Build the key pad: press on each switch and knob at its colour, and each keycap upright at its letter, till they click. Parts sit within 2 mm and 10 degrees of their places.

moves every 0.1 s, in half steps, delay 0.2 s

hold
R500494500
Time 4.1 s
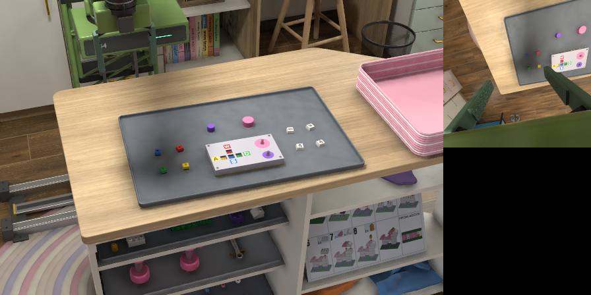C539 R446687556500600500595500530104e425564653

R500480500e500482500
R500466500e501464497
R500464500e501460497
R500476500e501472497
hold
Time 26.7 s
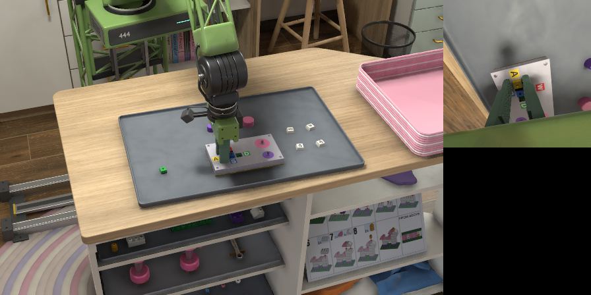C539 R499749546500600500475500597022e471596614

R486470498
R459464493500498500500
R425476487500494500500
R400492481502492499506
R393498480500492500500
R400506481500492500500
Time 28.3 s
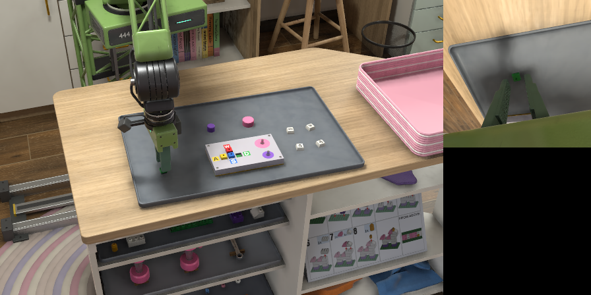C539 R464749540500600500465500594028e449594609

R501524497
R499514498
hold
hold
R500500500500500500477
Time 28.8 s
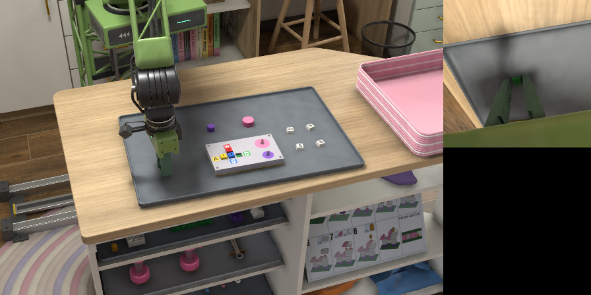C539 R464753539500600500464500593023e449597607

hold
R500500500
hold
R503496501
R507476501500502500500
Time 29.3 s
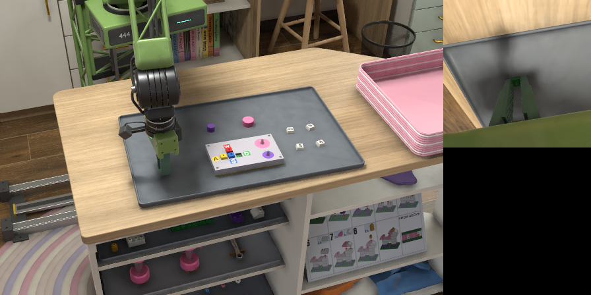C539 R464753539500600500464500593014e449597607

R518454505
R547446511500504500500
R578454516500506500500
R598470519501506502500
R604484523500506500500
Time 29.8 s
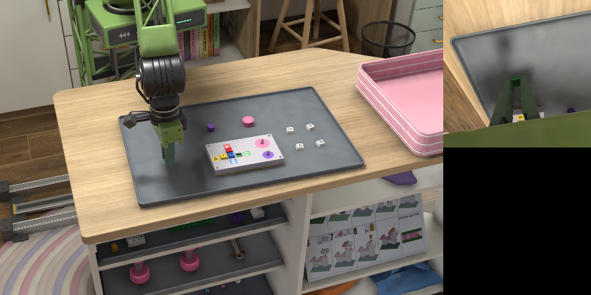C539 R471744541500600500467500594014e455591613

R608498521500506500500
R606502522500506500500
R595510518502506499500
R578514516501506497500
R549520510499504498500
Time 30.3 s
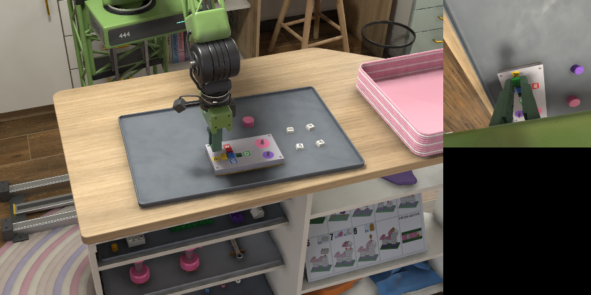C539 R500741547499600500472500596014e472592618

R523520507
R507518501
R500510500
R500504500
hold
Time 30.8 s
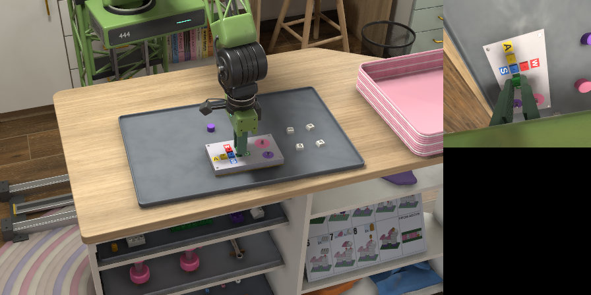C539 R509746549500600500475500597014e477595617

hold
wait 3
R497506499
R497512499
R497516499
R498516501
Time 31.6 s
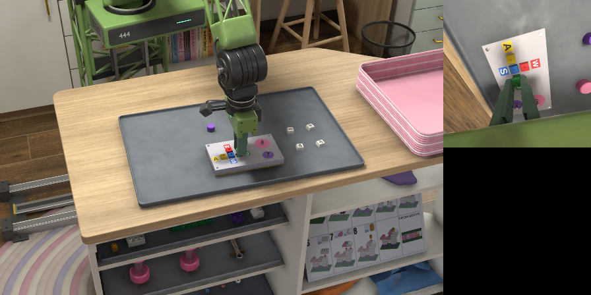C539 R509747549500600500475500597014e477596617

R497520499
R500524500
R500524500
hold
R497512499
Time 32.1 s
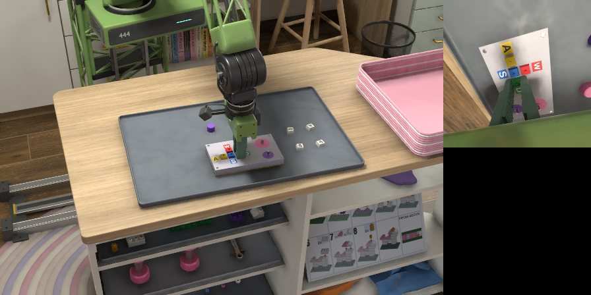C539 R509749549500600500475501597014e478597616

R497502499
R497500499
hold
hold
R500500500
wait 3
R500500500500500500510
R500500500500500500507
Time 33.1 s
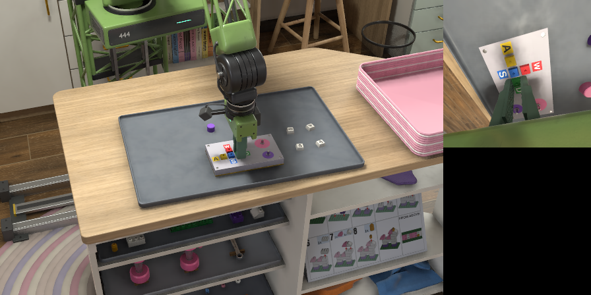C539 R509749549500600500475500597014e477597616

hold
hold
R497494504
R492474511
R483462528
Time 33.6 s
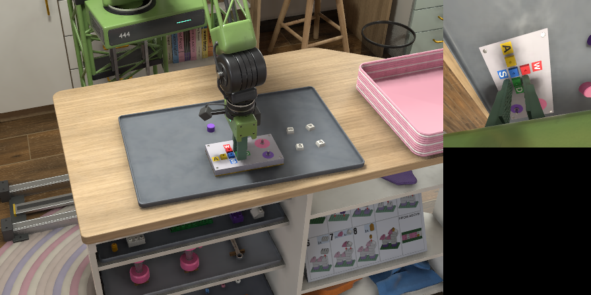C539 R509749549500600500475500597021e477596616

R465470561
R452488585500500500511
R447496597
R451504592
R458512583
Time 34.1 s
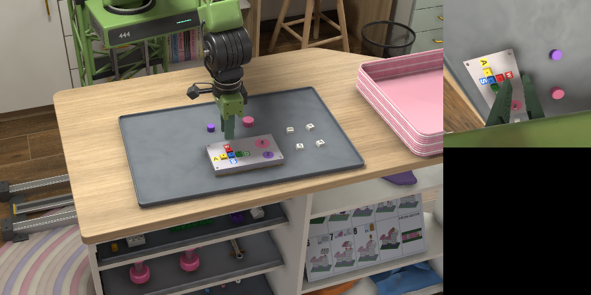C539 R499743566501600499475501597030e471584627

R466520563
R482524536
R494524514
R499518503
hold
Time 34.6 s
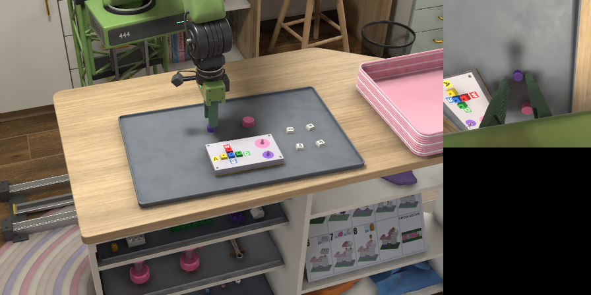C539 R491748580501600499475501597032e469582629

R500502500
hold
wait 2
R500514500
R500526500501502502495
R499524498
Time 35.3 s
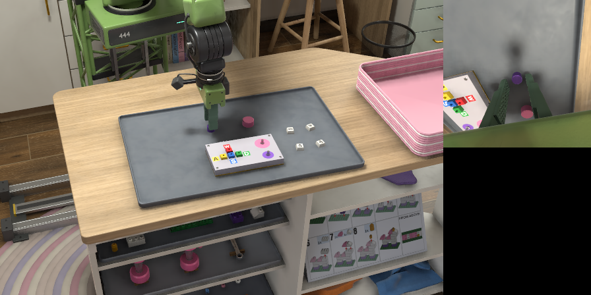C539 R491751580500600500475500597032e470583628

R500514500500500500500
hold
hold
R500500500500500500473
hold
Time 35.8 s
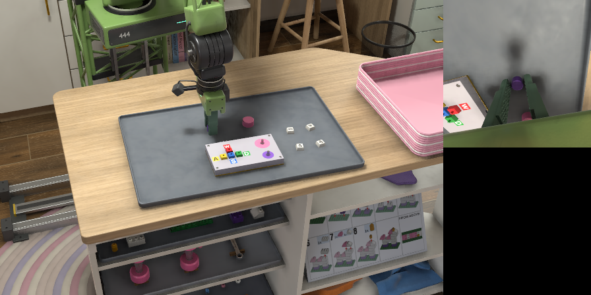C539 R491754580500600500475500597025e471585625

hold
hold
R500496500
R502480499
R506460495
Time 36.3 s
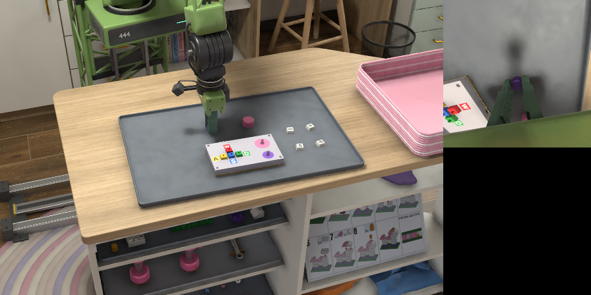C539 R491753580500600500475500597019e471585625

R523444478
R541440460
R557454448
R566472439
R572488432
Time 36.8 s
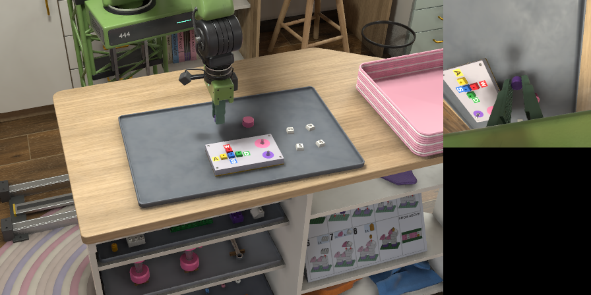C539 R499740573500600500475500597019e472581631

R573496434
R571502435
R569508436
R560510445
R546514458
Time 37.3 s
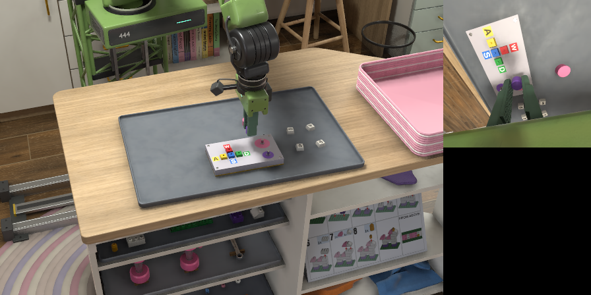C539 R519739555500600500475499597019e482591624

R525518474
R512522488
R503516496
R500508500
R500504500
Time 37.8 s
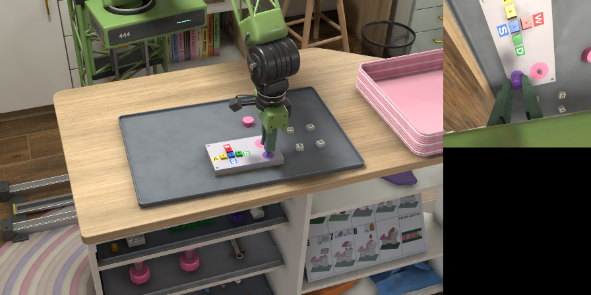C539 R526744548500600500475500597019e486598620

hold
hold
hold
R498504501
R499508503
R501512502
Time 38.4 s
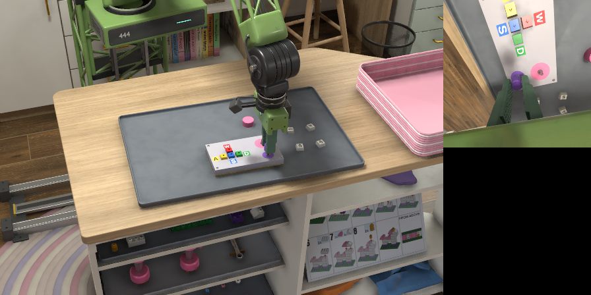C539 R526745549500600500475500597019e486598619

R500516500
R500518500
R500522500
R500518500
R498522501
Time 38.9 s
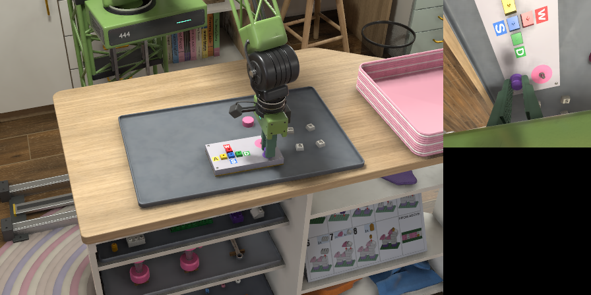C539 R526748549500600500475500597019e487600618

hold
hold
R498510501
R498500501
R498498501
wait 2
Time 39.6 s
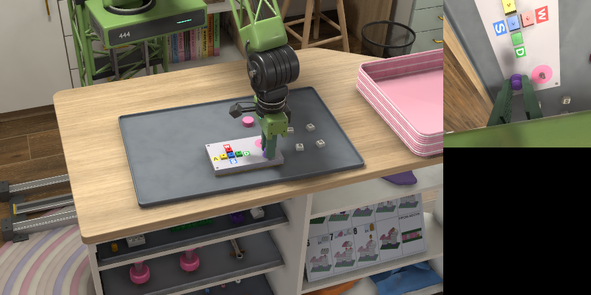C539 R526748549500600500475500597019e487600618

R500500500
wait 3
R500500500500500500510
R500500500500500500507
hold
hold
R498492501
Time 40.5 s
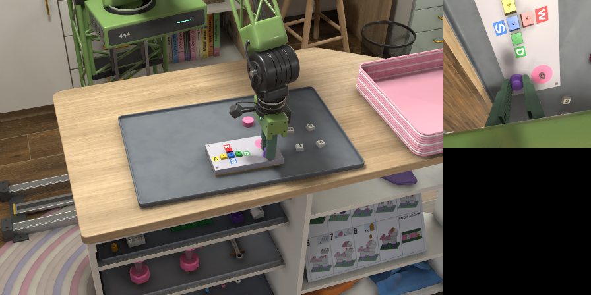C539 R526748549500600500475500597026e487600618

R497472504
R494460520
R487468555
R480482583500500500516
R474490594
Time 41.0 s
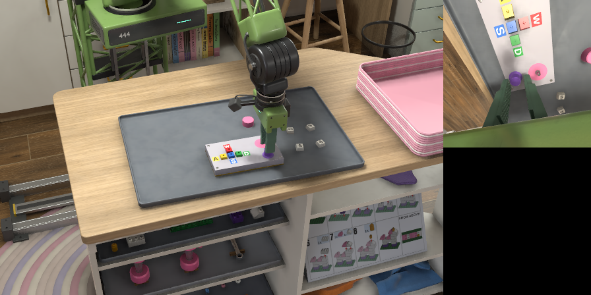C539 R525742552500600500475500597026e485593623

R475498596
R473506597
R476514589
R481522571
R488528548
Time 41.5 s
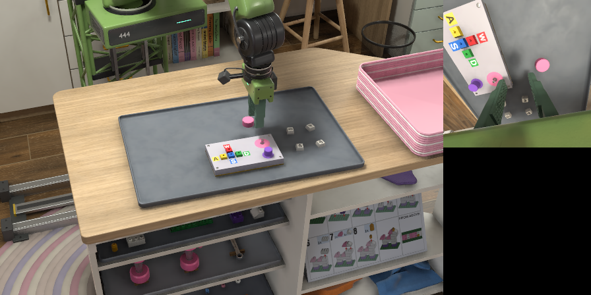C539 R518741578500600499475501597042e483582635

R493530523
R497524508
R499516503
R500508500
hold
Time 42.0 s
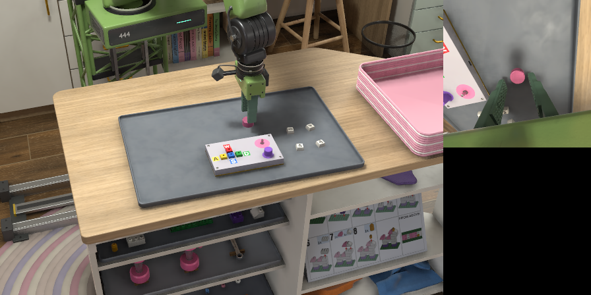C539 R515748587500600500475500597042e485584635

hold
hold
R500514500
R498526501500500500495
R497524499
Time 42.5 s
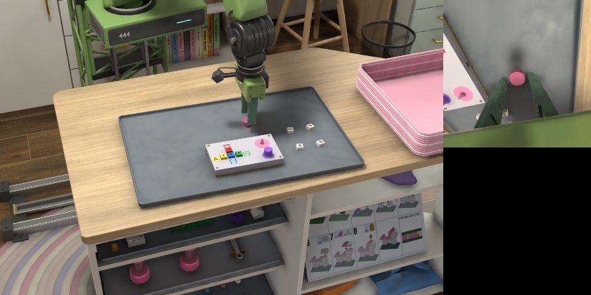C539 R516749587500600500475500597042e486585634

R500512500
R500506500
R500504500
hold
R500500500500500500463
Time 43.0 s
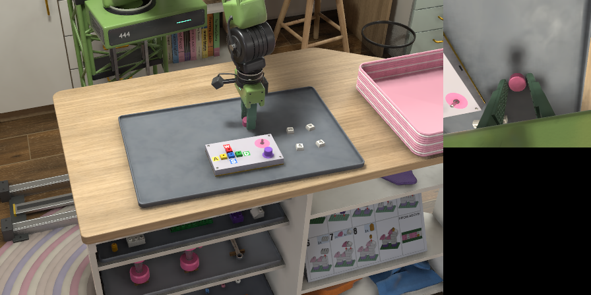C539 R515753587500600500475500597037e487587632

hold
hold
hold
R502496499
R501476497
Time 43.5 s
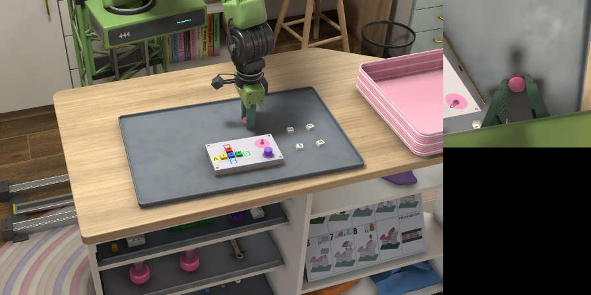C539 R515753587500600500475500597029e487587632

R503454492
R508436470
R515434444
R522456421
R526482410
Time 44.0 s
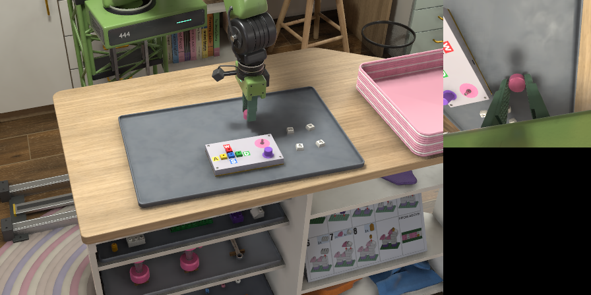C539 R517742582500600500475500597028e483582636

R525504415
R520514431
R512520456
R506524480
R502516495
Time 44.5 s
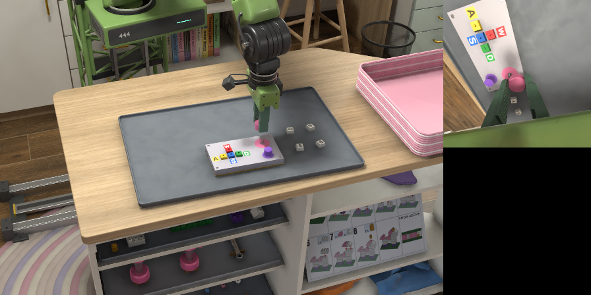C539 R523740561500600500475500597028e485590626

R500512500
hold
R500500500
hold
hold
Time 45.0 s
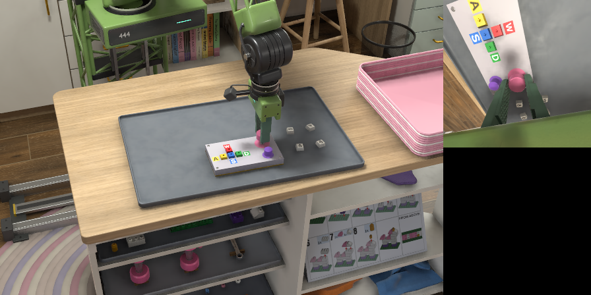C539 R523744560500600500475500597028e486592625

R500504500
R500510500
R500516500
R500518500
R500518500
R500518500
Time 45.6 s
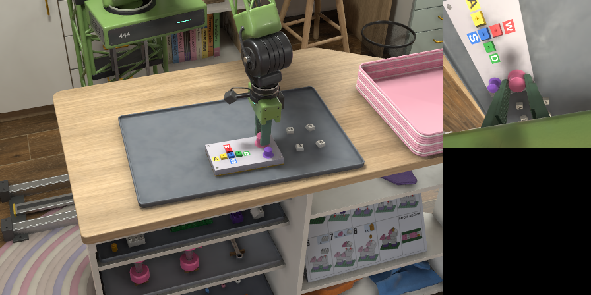C539 R523746560500600500475500597028e486594624

R500520500
R500524500
R500526500
R500524500
R500514500
R500502500
R500500500
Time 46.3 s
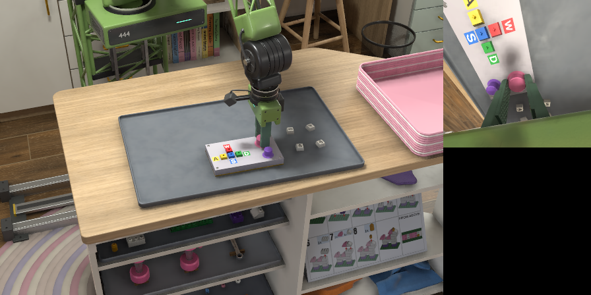C539 R523747560500600500475500597028e487594623

hold
hold
R500500500502498499510
R500500500502498499507
R500500500500500500500
hold
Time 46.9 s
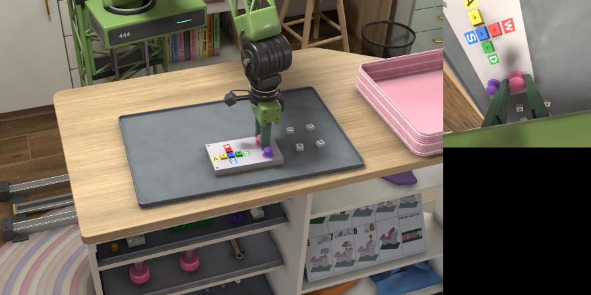C539 R523747560500600500475500597036e486594623

R501490502
R504472503
R520464519500502500500
R545474543500506500500
R564490560500512500495
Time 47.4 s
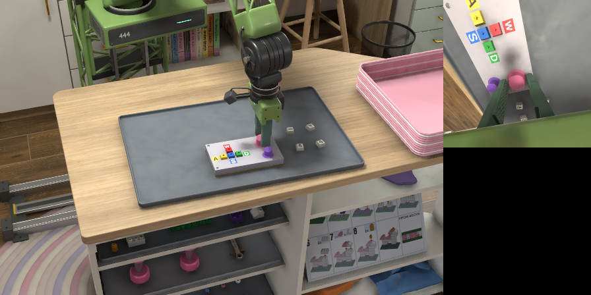C539 R524743560500600500475500597035e486591626

R570502566500514500500
R561512557500514500500
R547524542500514500500
R527532525502512499500
R512530512502508499500
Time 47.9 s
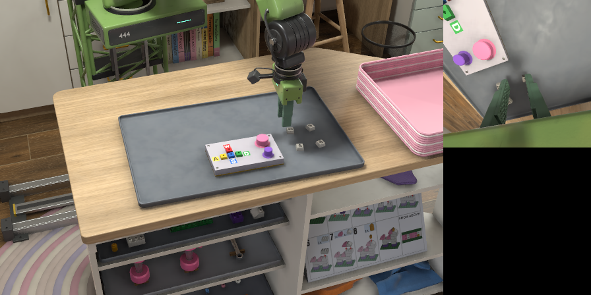C539 R540743576500600499486501599030e497590635

R502522504
R500514500
R500506500
hold
hold
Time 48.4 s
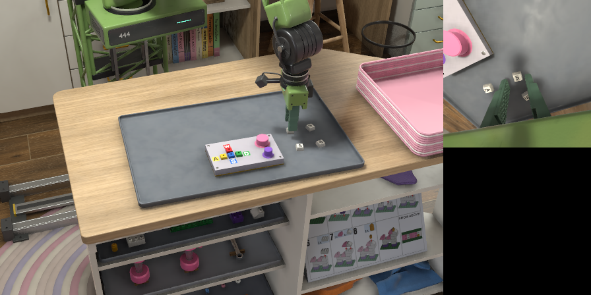C539 R542749578500600500491500600030e500593633

hold
R500514500
R500526500500502500495
R500526500
R499514503
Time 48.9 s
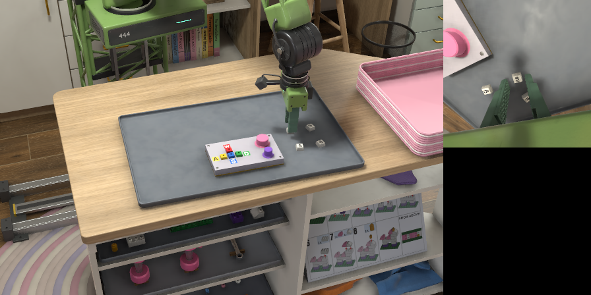C539 R542752578500600500492500600027e501595632

R500506500
R500502500500500500474
hold
hold
hold
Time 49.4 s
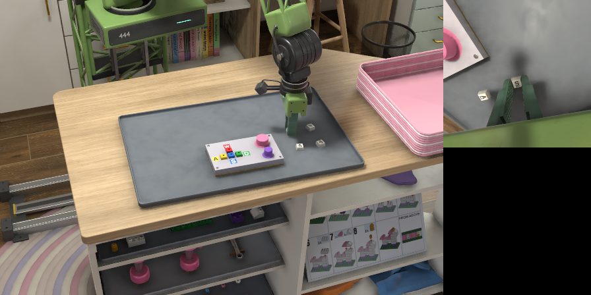C539 R542754578500600500492500600017e501596631

R499496498
R498478496500508500500
R492458493500518500500
R473442480500538500500
R453440463500558500500
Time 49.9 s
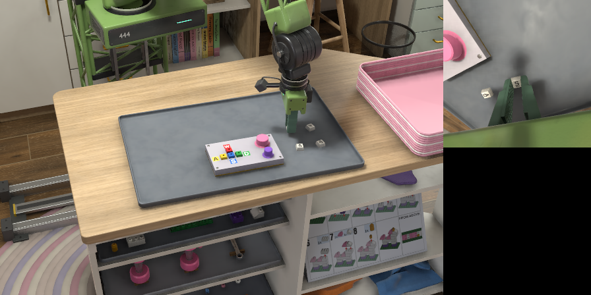C539 R541749578500600500499500600016e499593633

R436454451500568500500
R426474443501568502500
R421488438501568502500
R421494438500570500500
R421502438500570500500
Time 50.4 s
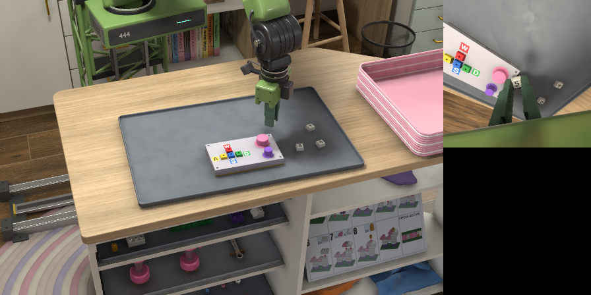C539 R524738564500600500556500583016e485588629

R422506440500568500500
R435510447498566501500
R449512458498560501500
R468520475500540500500
R484522490500520500500
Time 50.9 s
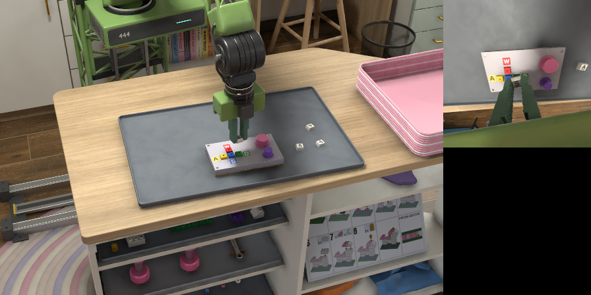C539 R506740549500600500594500534016e474591620

R496516495
R499508498
hold
hold
hold
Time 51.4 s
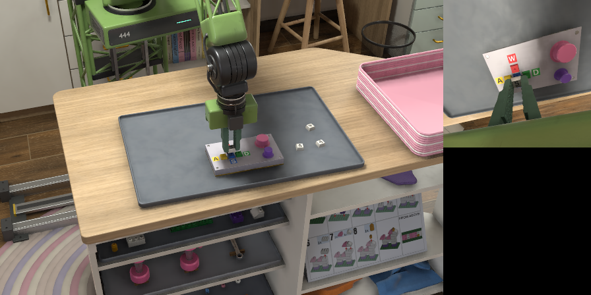C539 R504744547500600500597500525016e473593617

R511490510500492500500
R526482523500482500500
R550482540500462500500
R567490552500442500500
R575494559500434500500
R576496561500432500500
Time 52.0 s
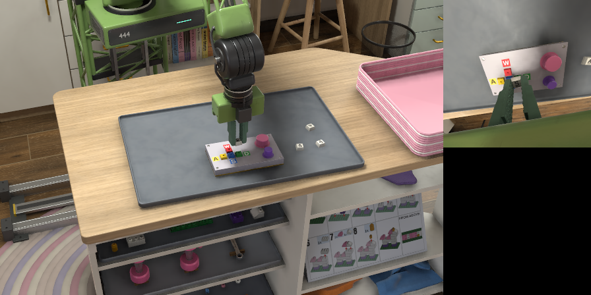C539 R511741554500600500589500545016e479590624

R578502560500430500500
R578508560500430500500
R575518559500430500500
R569528556500432500500
R550540540502434499500
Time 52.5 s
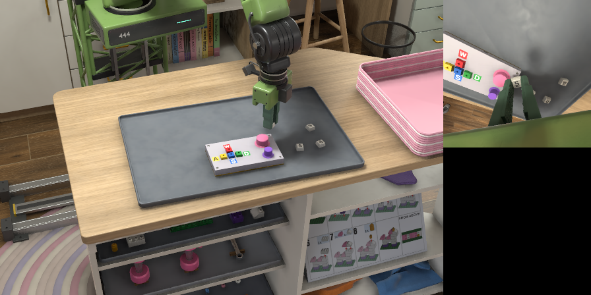C539 R532741570500600500543500590016e493589633

R532546525502440499500
R514540511499460498500
R506528504499480498500
R500518500
R500512500
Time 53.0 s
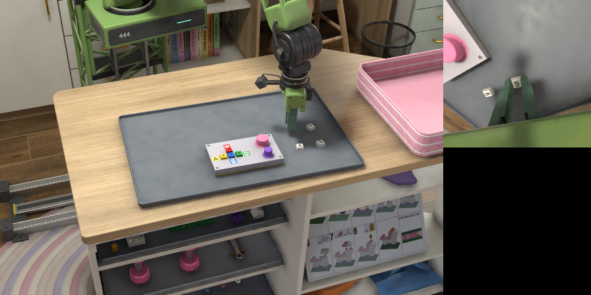C539 R542751579501600500494500600016e501595632

R500504500
R500504500500500500510
hold
hold
hold
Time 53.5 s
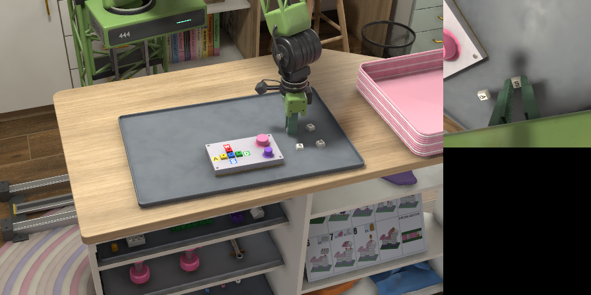C539 R542754579501600500492500600020e501596631

R499498498
R499486498
R500478500500500500504
R501476502
R500482500
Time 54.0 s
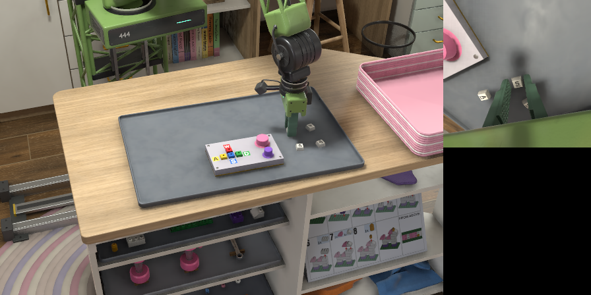C539 R542752578501600500492500600026e500594632

hold
R500496500
hold
hold
hold
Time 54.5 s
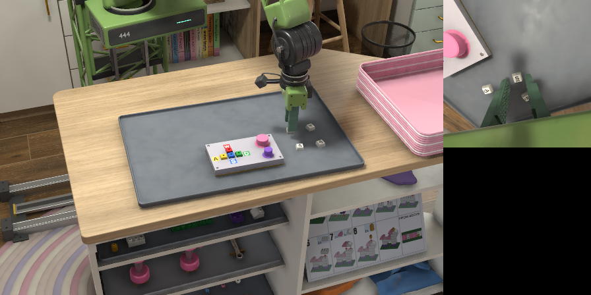C539 R542749578501600500492500600030e500593633

hold
R500512500
R500524500499500503495
R500526500
R501516502500500500500
hold
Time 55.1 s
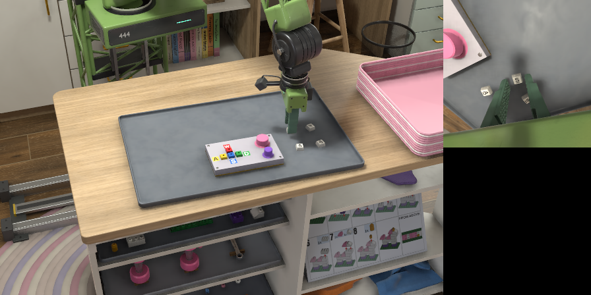C539 R542752578500600500492500600028e501595632

R500502500500500500475
hold
hold
hold
R499496498500502500500
